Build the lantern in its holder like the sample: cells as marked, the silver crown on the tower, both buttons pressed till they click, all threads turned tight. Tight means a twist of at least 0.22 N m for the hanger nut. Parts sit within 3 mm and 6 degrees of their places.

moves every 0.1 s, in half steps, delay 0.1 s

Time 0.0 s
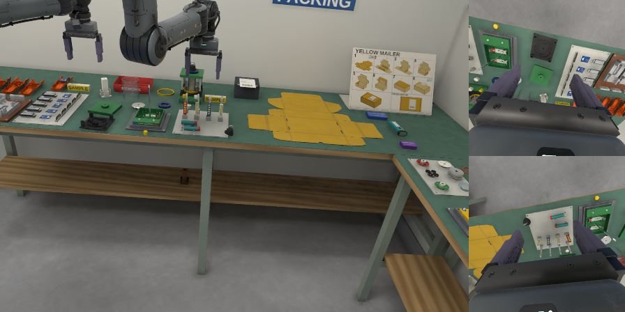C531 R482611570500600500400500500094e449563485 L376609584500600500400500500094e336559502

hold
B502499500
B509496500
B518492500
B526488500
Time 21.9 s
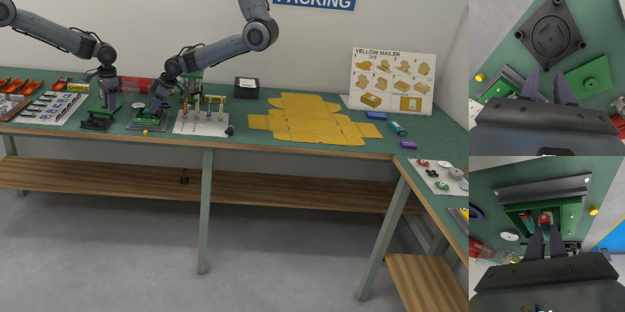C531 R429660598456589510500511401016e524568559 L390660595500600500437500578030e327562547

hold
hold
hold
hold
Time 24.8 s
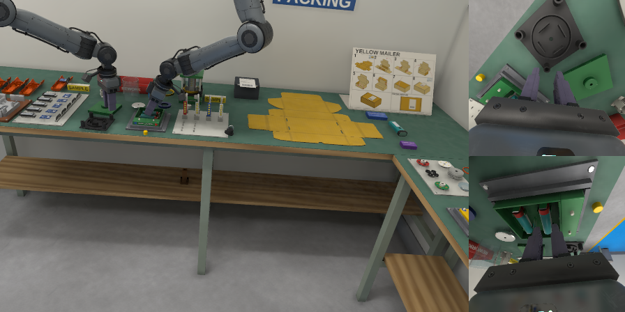C531 R427662598456589510500511401006e523569559 L390660595500600500437500578030e327562547

hold
R500502500
R500510500
R500518500
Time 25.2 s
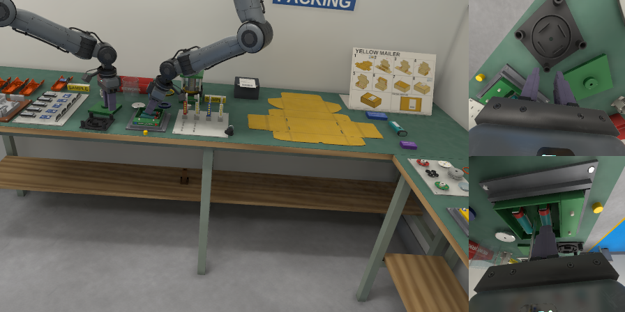C531 R427663598456589510500511401000e522569559 L390660595500600500437500578030e327562547

R500520500
R500518500
R502516499
R502516499499500498500
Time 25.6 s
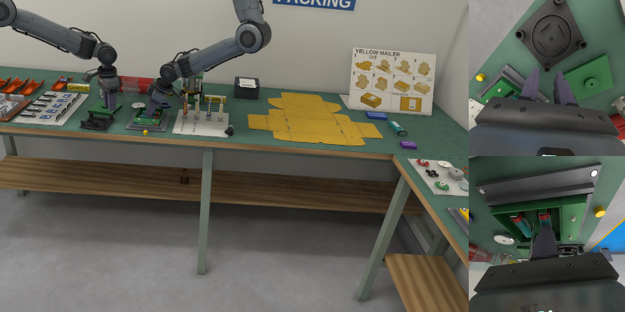C531 R427665598456589510500511401000e521570560 L390660595500600500437500578030e327562547

hold
hold
L500524500500496500500
R502514501 L498550501500492500500
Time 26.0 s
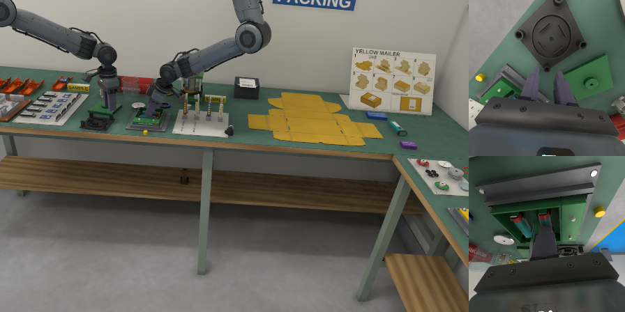C531 R427665597456589510500511401000e521570560 L390662595500600500436500577030e328563547

L499552502500494500500
L501540502
L498522501
L498506501500500500470
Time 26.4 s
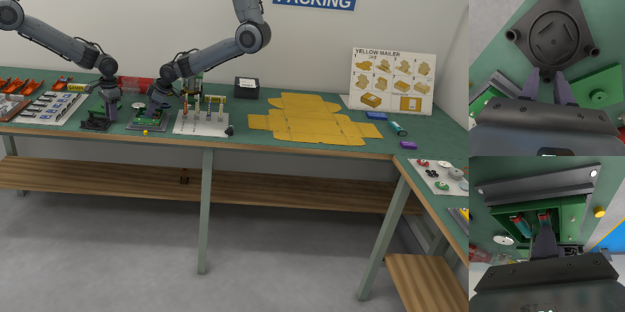C531 R427665597456589510500511401000e521570560 L390671595500600500434500575030e331565550

hold
hold
hold
hold
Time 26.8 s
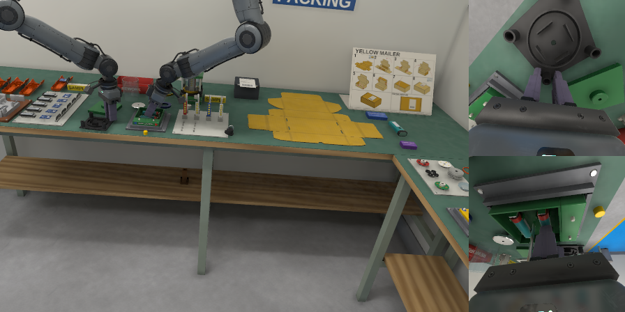C531 R426666597456589510500511401000e521570560 L390671596500600500434500575015e331565550

hold
R507506502 L502496499500498500500
R518482503 L506476500500488500500
R537454503499500496500 L513456502500474500500
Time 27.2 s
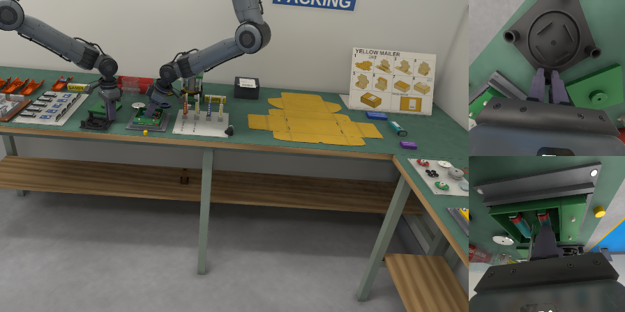C531 R428664598456589510500511401000e523569559 L390669596500600500431500573014e331565549

R561436509496500487500 L532442501500448500500
R586438516494500475530 L544432499500422500500
R599450522491504463500 L551426501500408500500
R600462526487514456500 L553422503501402502500
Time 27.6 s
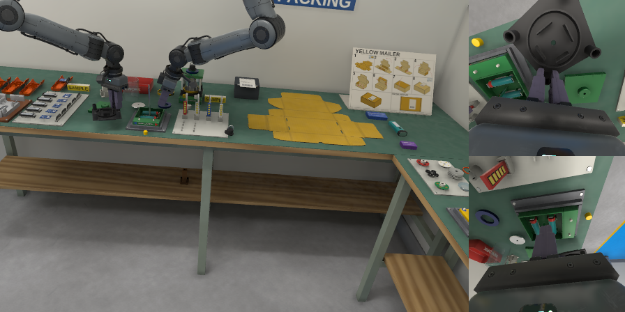C531 R445651601473596506500506400000e533564559 L399654596501600500404501527014e337564540

R582470527484544461500 L553420503501400502500
R563478523485576471500 L551422503500402500500
R555480515488594481500 L546430501498410501500
R555480515492600488500 L542440500498422501500
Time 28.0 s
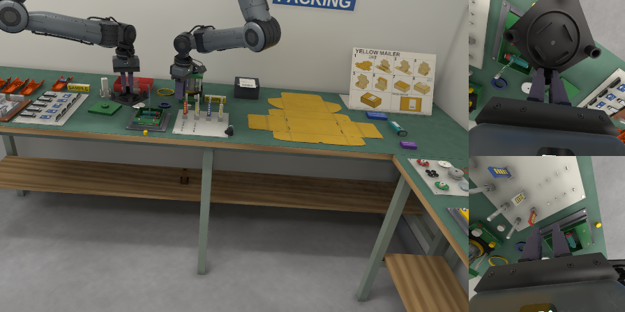C531 R461645606496600501453499412030e524566546 L411637596500600500411500454014e336568555

R556480519496602493500 L530460501500444500500
R554478519499600496500 L518478499500464500500
R548480515499592498500 L510490497498482501500
R542484514500582500500
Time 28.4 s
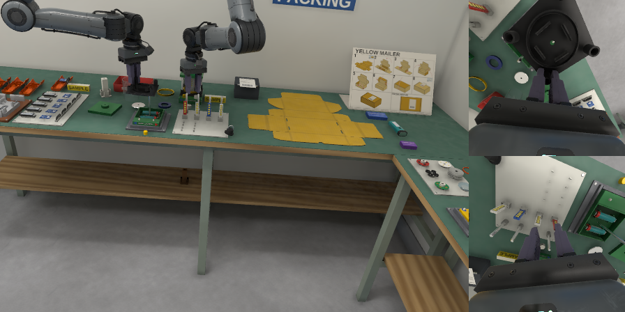C531 R473640610500600500405500468030e511564532 L416631596500600500430500429014e335570569

R529492512500560500500
R519498507502536499500
R510500505501518498500
R504500501 L502500499
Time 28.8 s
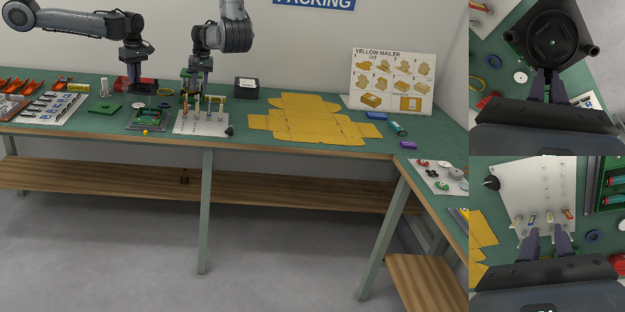C531 R477639611500600500400500500030e506563529 L416631596500600500430500429014e336570568

R500500500500500500500
hold
hold
L504500528499500498500
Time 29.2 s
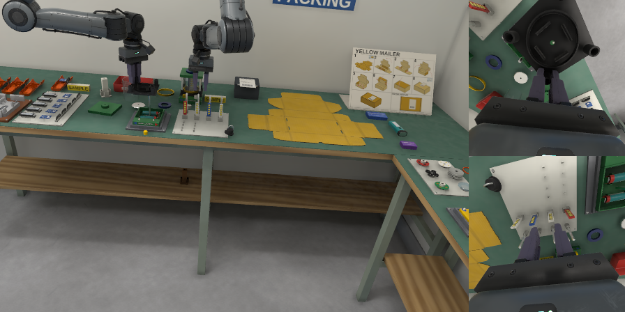C531 R478639611500600500400500500030e506563529 L416631596500600500429500429014e336570568

L507498556497502497500
L507498571497504497500
L506500569499504496500
L503502551499502498500
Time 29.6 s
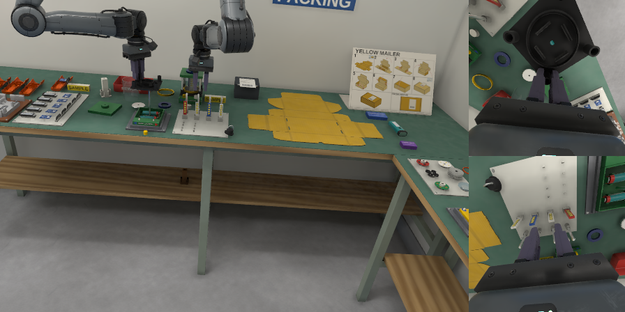C531 R477639611500600500400500500030e506563529 L417631610503600498428500431014e346573563

L502506527
L499508511500500500500
L501508502
L500510500
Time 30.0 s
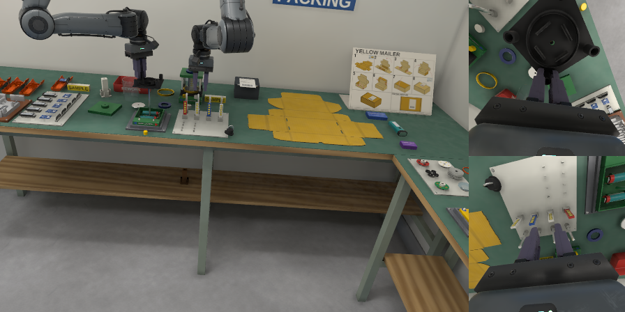C531 R477639611500600500400500500030e506563529 L417632614503600497428500431014e349574562

L500512500
hold
hold
hold
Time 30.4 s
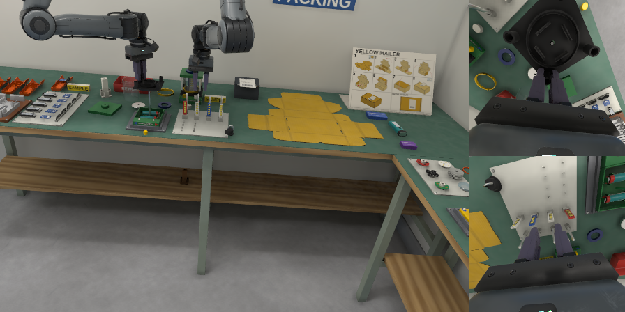C531 R477639611500600500400500500030e506563529 L417634614503600497428500431014e350574560

L500512500
L500522500
L502516499
hold
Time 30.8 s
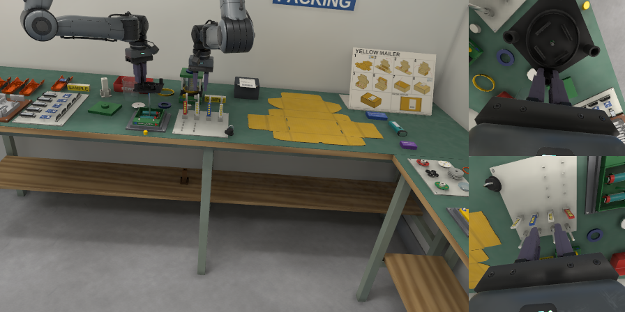C531 R477639611500600500400500500030e506563529 L417637614503600497428500431014e353574558

hold
hold
R500500500 L500530500
L501560502
L501580498
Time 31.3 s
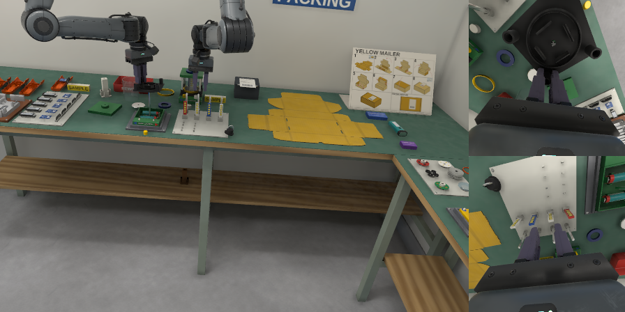C531 R477639612500600500400500500030e506563529 L417641614503600497428500431015e359574553

L499584498
L499576498
L501564498
L501544498
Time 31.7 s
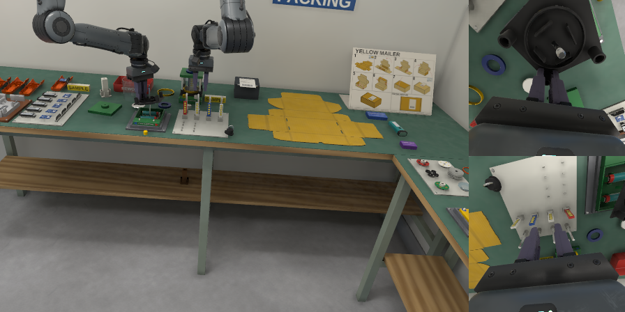C531 R477639611500600500400500500030e506563529 L417658614503600497428500431014e372573547

L502526499
L499514498
hold
hold
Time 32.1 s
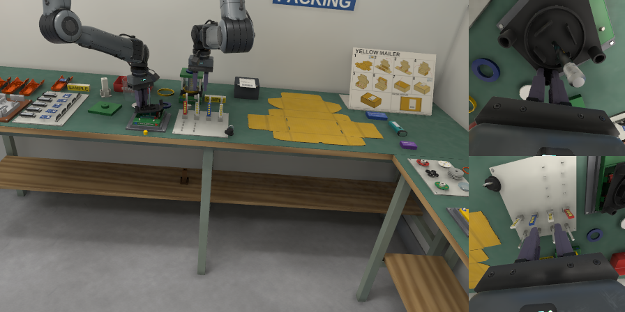C531 R477639611500600500400500500030e506563529 L417663614503600498428500431014e374572547

L499496496499496498500
L498492494499492498500
L499498496498494501500
L499508498498498501500
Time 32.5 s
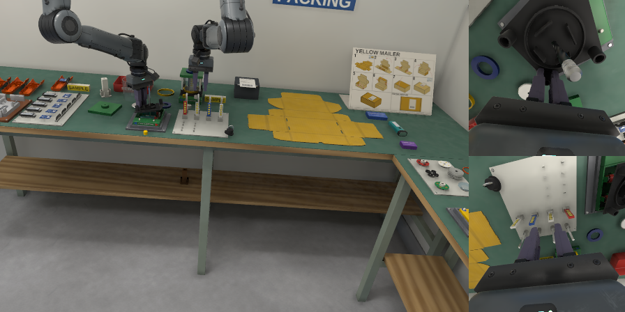C531 R477639611500600500400500500030e506563529 L417663613503600497431500428014e374572546

hold
hold
L502502499500506500500
L502500501500510500510
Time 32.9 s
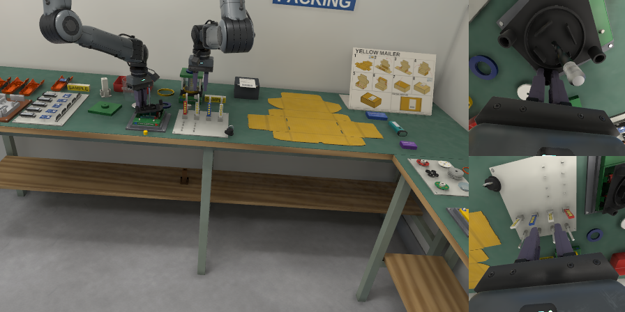C531 R477639611500600500400500500030e506563529 L417663614503600497430500429014e374572546

L502500501
hold
L501500498500502500500
L500498500
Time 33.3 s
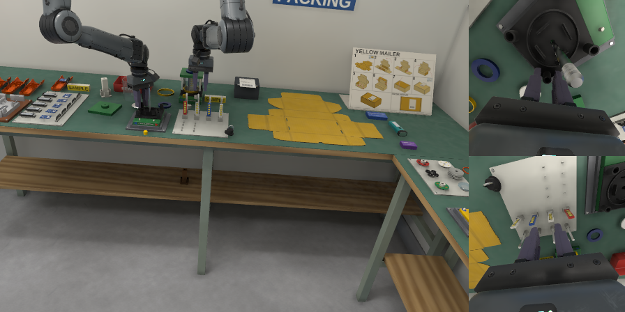C531 R477639611500600500400500500030e506563529 L417663613503600497428500431024e374572547

L498498501500500500490
hold
hold
hold
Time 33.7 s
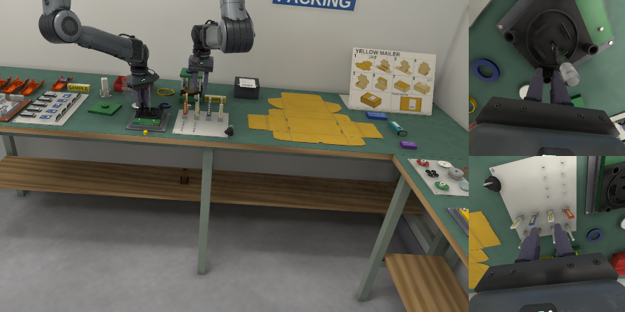C531 R477639611500600500400500500030e506563529 L417663614503600497428500431015e373572547

hold
hold
hold
L500500500500500500509
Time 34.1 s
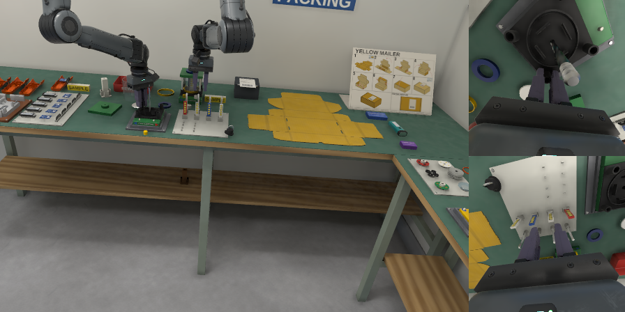C531 R477639611500600500400500500030e506563529 L417663614503600497428500431015e374572547

hold
hold
hold
hold
L497478505
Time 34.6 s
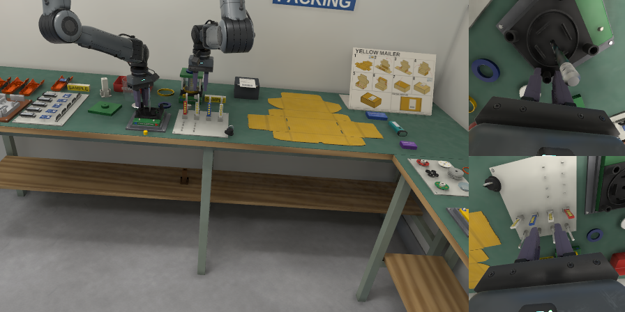C531 R477639611500600500400500500030e506563529 L417663614503600497428500431024e374572547

L491450511
L464446534500502500500
L436462559500504500518
L420474574501506502500
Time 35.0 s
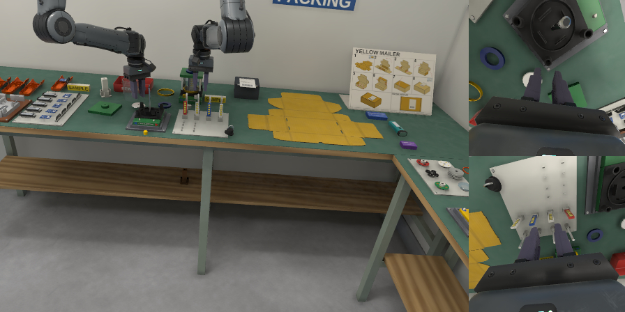C531 R477639611500600500400500500030e506563529 L409653621503600497427500432024e368573548

L413478579501506502500
L411482577502506501500
L413482577502506501500
L415482578502506501500
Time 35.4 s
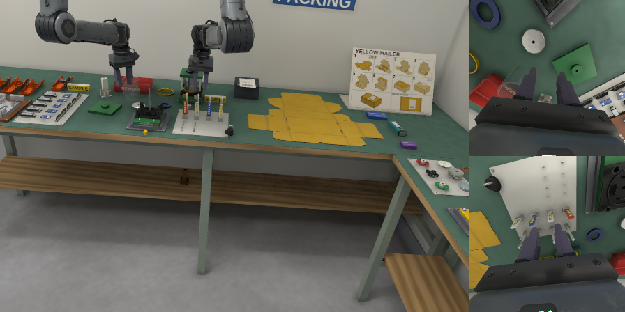C531 R477639611500600500400500500030e506563529 L390649638502600498423500436042e368575555

L413482579502506501500
L413482577501506502500
L415482576501506502500
L435498560501506502500
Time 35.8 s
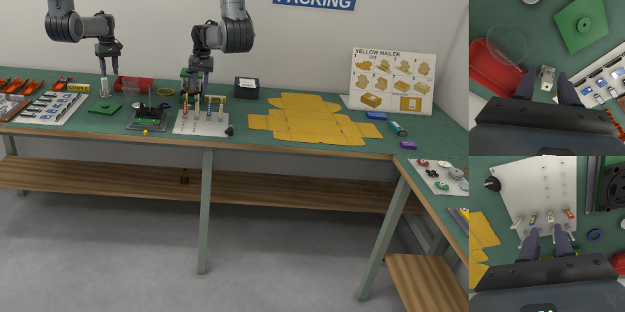C531 R477639611500600500400500500030e506563529 L371645656501600499420500440042e369576568

L461520535502504501500
L483524513
hold
hold
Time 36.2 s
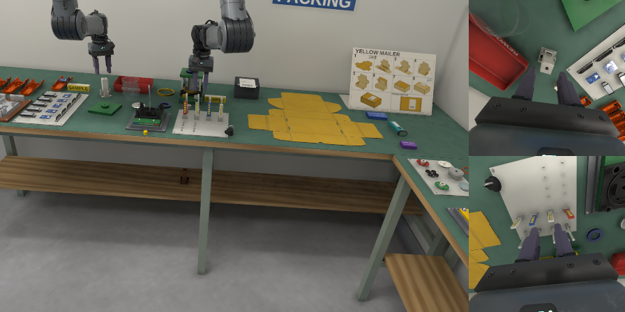C531 R477639611500600500400500500030e506563529 L365648661501600500419501441042e370576572

L500500500
hold
L501516498500510500500
L505536494500524500500
L505548494500522500500
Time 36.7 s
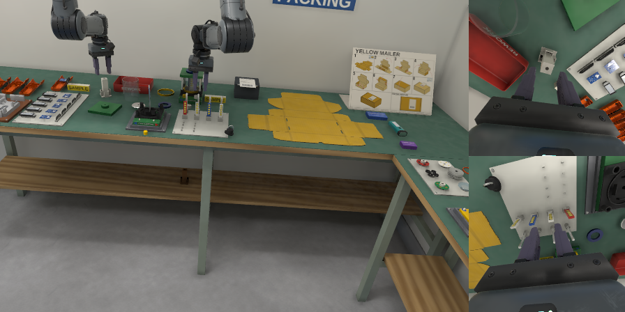C531 R477639611500600500400500500030e506563529 L365651660500600500416500446042e370576572

L502550499500510500500
L501534502
L500512500500500500460
L499502498500500500460
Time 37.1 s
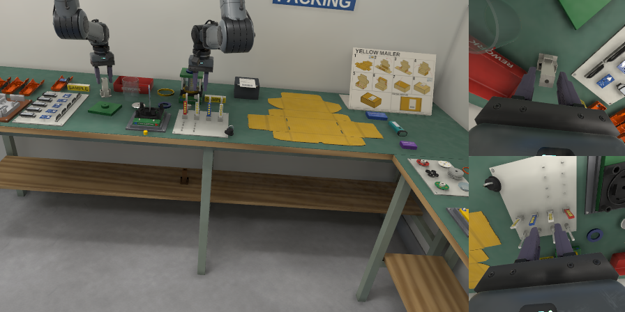C531 R477639611500600500400500500030e506563529 L366659660500600500412500453042e371576574

L499500498500500500460
L500500500500500500460
hold
hold
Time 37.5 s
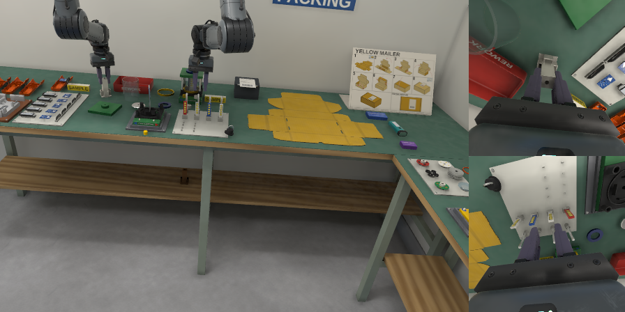C531 R477639611500600500400500500030e506563529 L366659660500600500412500453023e371576574

L502498499
L508484491500502500500
L517464480500504500500
L536452460500510500500
L557450439500516500500
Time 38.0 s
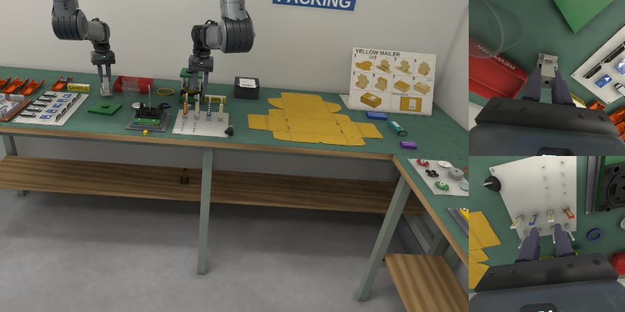C531 R477639611500600500400500500030e506563529 L369654657500600500411500455023e370576567

L568452427500518500500
L570450427500518500500
L570450427498520501500
L570452427498520501500
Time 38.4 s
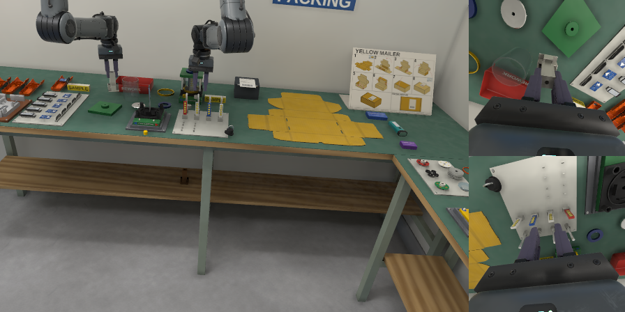C531 R477639611500600500400500500030e506563529 L384642641500600501405500468023e362574553

L569452425499518498500
L569450425499518498500
L570450427500520500500
L568450429500520500500
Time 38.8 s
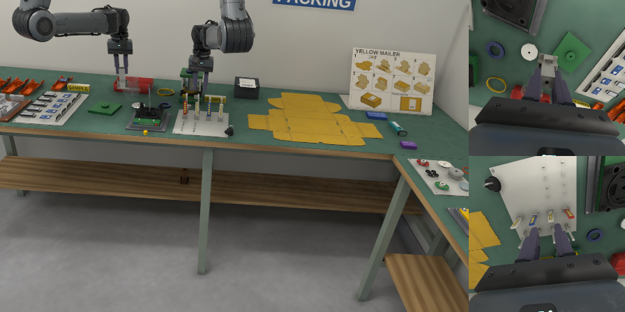C531 R477639611500600500400500500030e506563529 L399631624500600500402500482023e347571550

L568452429498518499500
L568452429498518499500e473500535
L555462441500516500500e485502534
L538478459500510500500e495504525
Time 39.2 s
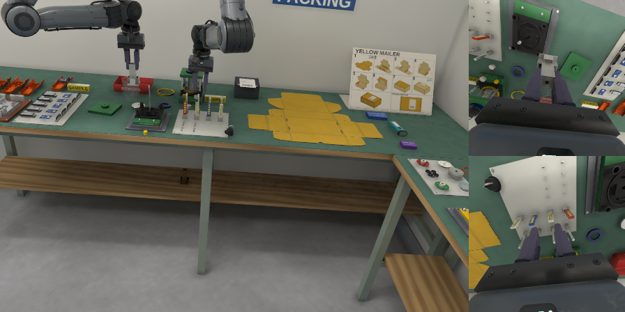C531 R477639611500600500400500500030e506563529 L414621608500600500400500496023e339570558

L523488478500506500500
hold
L501500502
hold
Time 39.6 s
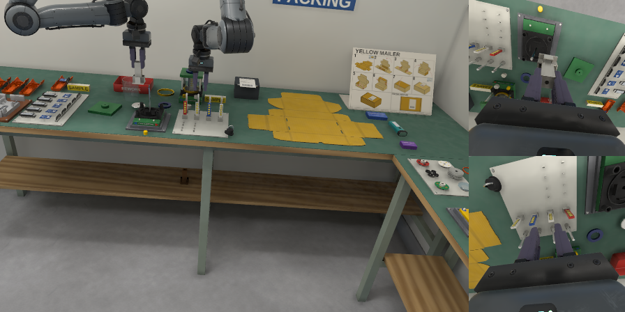C531 R477639611500600500400500500030e506564529 L418618604500600500400500500023e339571560

hold
L517500501
L542500500
L548500500
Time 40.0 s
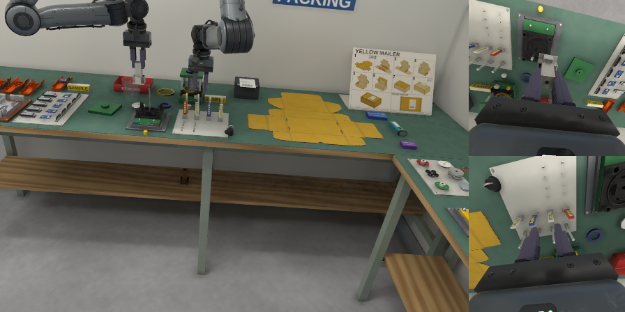C531 R477639611500600500400500500030e506564529 L420619604500600500400500500023e342572563

L538502501
L521504500
L508506500
L502508499499500498500
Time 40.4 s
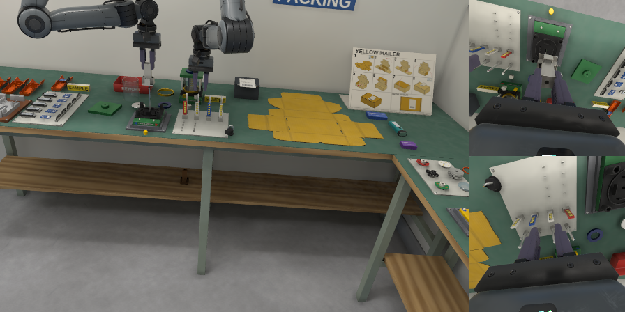C531 R477639611500600500400500500030e506564529 L428619604500600500400500500023e346574566

L500512500
hold
L500504500
hold
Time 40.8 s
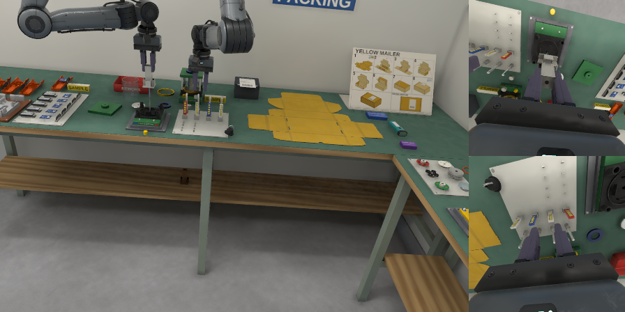C531 R477639611500600500400500500030e506564529 L428621604500600500400500500023e346574565

hold
L500510500
L500520500
L499514498
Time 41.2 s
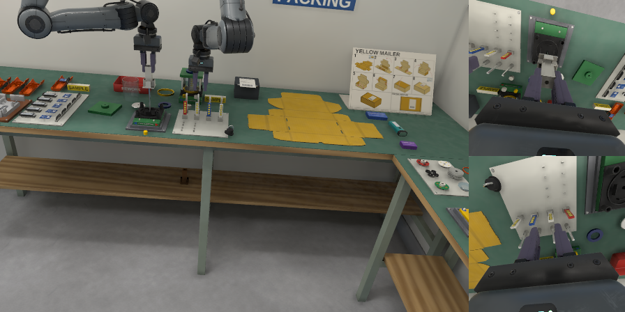C531 R477639611500600500400500500030e506564529 L428623604500600500400500500023e346574564

hold
hold
L501500502
L501506502
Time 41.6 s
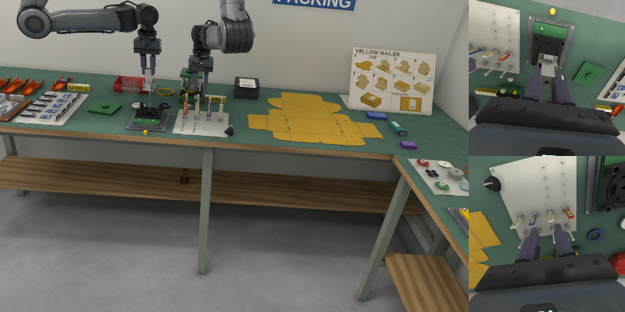C531 R477639611500600500400500500030e506564529 L428624604500600500400500500023e346574564

L500528500
L500552500
L500570500
L500578500
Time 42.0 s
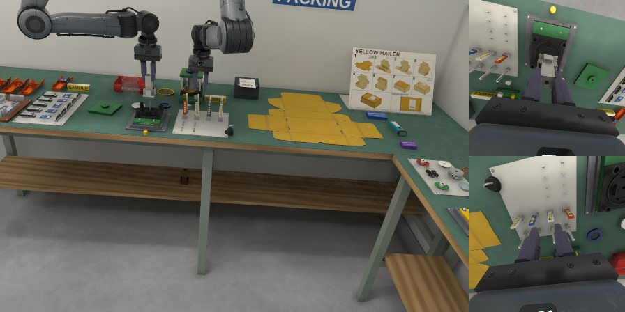C531 R477639611500600500400500500030e506564529 L428635604500600500400500500023e348574562

L500572500
L500558500
L500540500
L500526500
